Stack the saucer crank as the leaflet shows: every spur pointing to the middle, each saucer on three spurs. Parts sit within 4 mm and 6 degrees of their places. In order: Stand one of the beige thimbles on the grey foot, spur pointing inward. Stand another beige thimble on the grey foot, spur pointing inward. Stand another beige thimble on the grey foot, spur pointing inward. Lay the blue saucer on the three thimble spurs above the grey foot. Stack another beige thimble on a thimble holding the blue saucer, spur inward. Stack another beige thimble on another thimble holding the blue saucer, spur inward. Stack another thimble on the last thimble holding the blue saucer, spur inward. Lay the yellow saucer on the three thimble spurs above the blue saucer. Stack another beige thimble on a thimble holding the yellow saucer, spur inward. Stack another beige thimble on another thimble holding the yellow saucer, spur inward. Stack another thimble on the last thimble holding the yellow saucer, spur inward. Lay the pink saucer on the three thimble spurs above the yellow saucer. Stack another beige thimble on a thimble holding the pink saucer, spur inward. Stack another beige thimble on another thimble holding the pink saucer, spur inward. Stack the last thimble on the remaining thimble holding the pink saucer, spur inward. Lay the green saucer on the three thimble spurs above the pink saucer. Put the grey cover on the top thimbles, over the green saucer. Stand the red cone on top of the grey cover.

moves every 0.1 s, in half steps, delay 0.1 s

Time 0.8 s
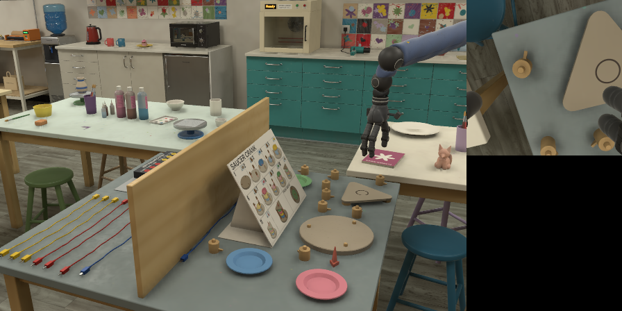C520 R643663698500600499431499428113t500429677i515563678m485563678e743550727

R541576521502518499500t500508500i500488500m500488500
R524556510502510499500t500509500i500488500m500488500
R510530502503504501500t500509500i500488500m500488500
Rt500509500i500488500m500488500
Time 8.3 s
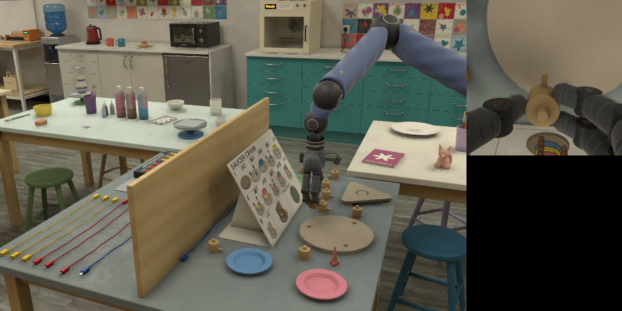C520 R562672609501600500462501407023t500472676i515517678m485520678e635544679

R487520484499498503500
R496508493
hold
hold
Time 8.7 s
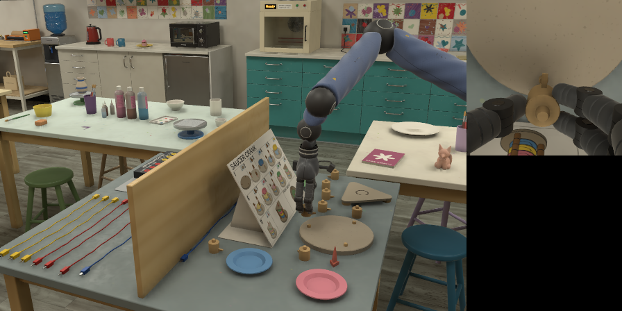C520 R558676605500600500464500407023t500472676i515517678m485520678e630547675

R504500498
R510514497
R515528494499498503500
R513532495
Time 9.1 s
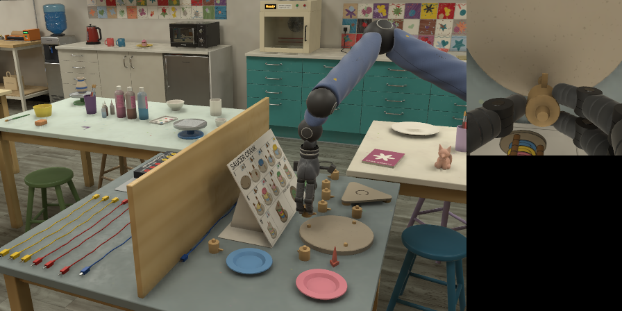C520 R559677605500600500464500407023t500472676i515517678m485520678e630548676

R510530497
R504526495e493516504
R503520496
R501514497
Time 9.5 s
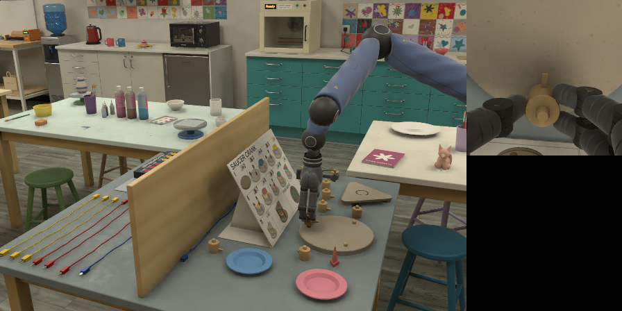C520 R560685604498600499465499406023t500472676i515517678m485520678e628552677

R501512497
hold
hold
hold
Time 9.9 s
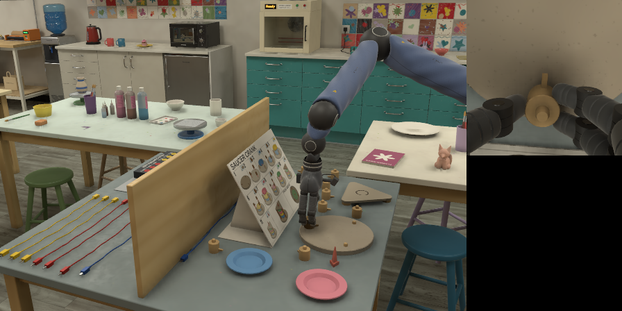C520 R560687604499600500465499406023t500472676i515517677m485519678e628554677

hold
hold
Rt500505499i500496499m500495498
Rt500501500i500499500m500499500
R502496499t500499500i500502500m500502500
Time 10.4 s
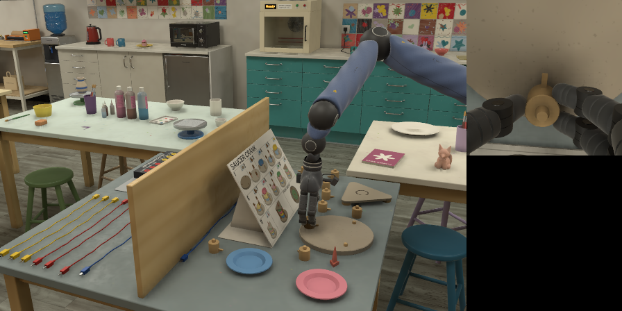C520 R560687604499600500465499406025t500471677i515517678m485520678e628554677

Rt500498500i500503500m500503500
R501494497t500496500i500504500m500504500
R501492497t500492500i500512500m500512500
R501478497t500488500i500518500m500516500
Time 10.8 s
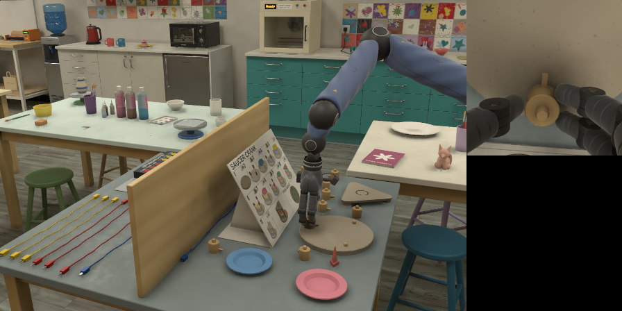C520 R561686604499600500465499406032t500468677i515521678m485524678e628553677

R502462499t500492500
R504452507t500498500i500509500
R511450521500498500500i500504500e531468515
R522458550500494500500e546470535
